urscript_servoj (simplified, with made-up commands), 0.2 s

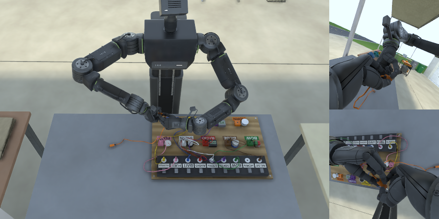R joints 99 48 -106 112 121 -60 93, 400 -55 276, -60 71 -38, 44 -11 -89, 3, tips 15 27 90, 15 49 91, 5 37 56, -8 35 50, -18 34 45. L joints 56 31 -66 91 138 -56 -10, 418 -51 285, -76 -56 -32, -52 83 -20, 2, tips 12 -28 105, 14 -48 105, 6 -37 59, -8 -34 52, -17 -33 47. Torso joints 812. Base. Camera 1261 -97 1436, -61 4 -79, 4 100 3
right: servoj([1.7332, 0.8367, -1.8469, 1.9584, 2.1090, -1.0493, 1.6203])
right: rq_move(246)
right: set_thumb([0.015, 0.027, 0.090])
right: set_index([0.015, 0.049, 0.091])
right: set_middle([0.005, 0.037, 0.056])
right: set_ring([-0.008, 0.035, 0.050])
right: set_little([-0.018, 0.034, 0.045])
left: servoj([0.9694, 0.5341, -1.1517, 1.5805, 2.4111, -0.9796, -0.1795])
left: rq_move(249)
left: set_thumb([0.012, -0.028, 0.105])
left: set_index([0.014, -0.048, 0.105])
left: set_middle([0.006, -0.037, 0.059])
left: set_ring([-0.008, -0.034, 0.052])
left: set_little([-0.017, -0.033, 0.047])
set_torso([0.812])
set_base([0.000, 0.000, 0.0000])

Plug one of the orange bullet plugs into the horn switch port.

right: servoj([1.7326, 0.8367, -1.8466, 1.9580, 2.1096, -1.0490, 1.6194])
right: rq_move(254)
right: set_thumb([0.015, 0.030, 0.089])
right: set_index([0.016, 0.046, 0.089])
right: set_little([-0.017, 0.034, 0.044])
left: rq_move(255)
left: set_thumb([0.013, -0.035, 0.103])
left: set_index([0.015, -0.042, 0.103])
left: set_middle([0.006, -0.037, 0.057])
left: set_ring([-0.008, -0.034, 0.051])
left: set_little([-0.017, -0.033, 0.046])
